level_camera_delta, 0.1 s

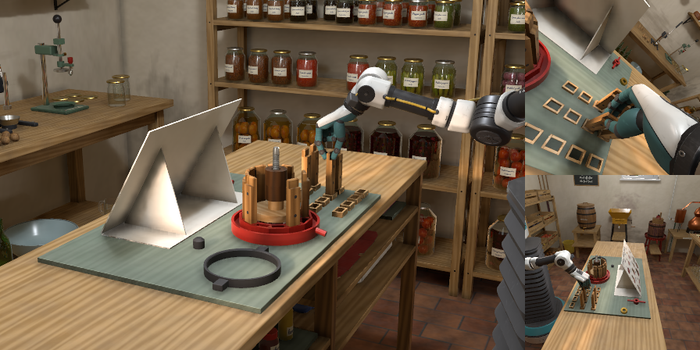R 180 505 1854, 1 100 0, -90 0 43, 5, tips 15 36 124, 24 57 125, 6 56 125, -10 40 64, -21 39 58. Base. Camera 639, 0 29 96, 100 0 0

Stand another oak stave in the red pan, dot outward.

R499499500500500500495t501509497i499496499m500496498r500500497l501500498 B500500500
